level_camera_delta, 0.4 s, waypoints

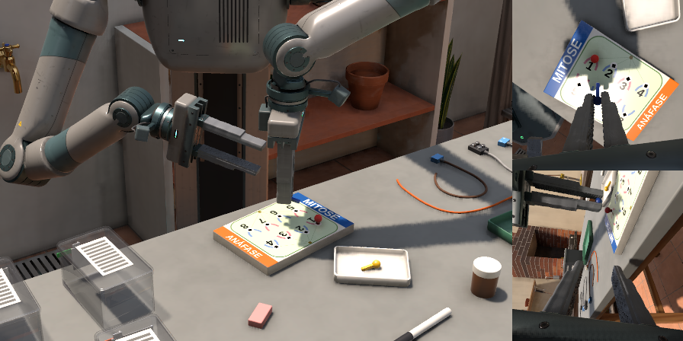R 7 738 1383, 91 19 -36, -18 98 7, 44. L 57 737 1250, 0 100 0, -15 0 -99, 12. Camera 1607, 1 49 87, 100 -1 0

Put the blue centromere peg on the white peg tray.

R500500500500500500500 L580495416500500500488
